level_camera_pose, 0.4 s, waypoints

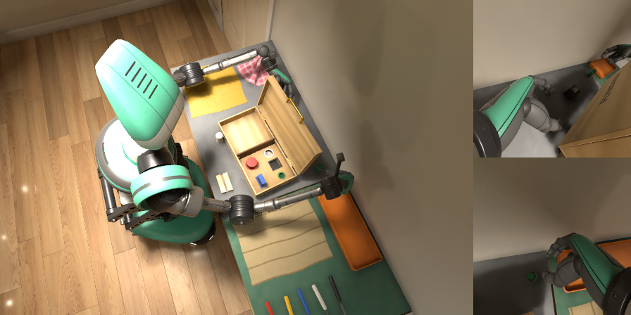R 388 1118 389, -12 82 57, 97 22 -11, 38, tips 15 20 124, 24 73 125, 7 74 125, -10 40 66, -22 39 60. L 198 1157 748, -14 52 -84, -97 -23 2, 60, tips 15 -9 124, 24 -84 125, 6 -84 125, -10 -40 66, -22 -39 59. Base. Camera 1230, 0 93 38, 100 0 0
R597779347488582557597522489038t500500500i500500500m500500500r500500500l500500500 L550789437486552416403477502060t500500500i500500500m500500500r500500500l500500500 B500500500

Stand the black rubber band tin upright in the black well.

R597780347i500499500l500500499 L559795416486552416403477502060r500500499l500500499
